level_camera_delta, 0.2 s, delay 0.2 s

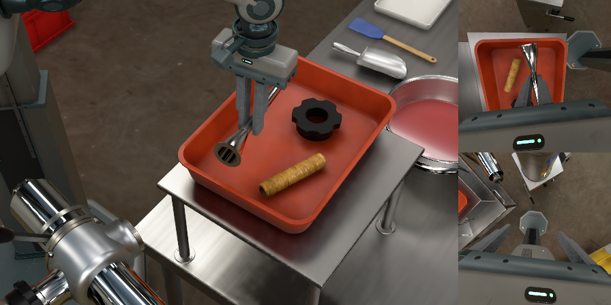R -518 577 725, 0 100 0, -99 0 -11, 128. L 22 838 776, -3 100 -6, -88 1 47, 15. Camera 944, -1 76 65, 100 2 0

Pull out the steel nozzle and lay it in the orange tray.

R500500500500500500500 L517570546499488501485
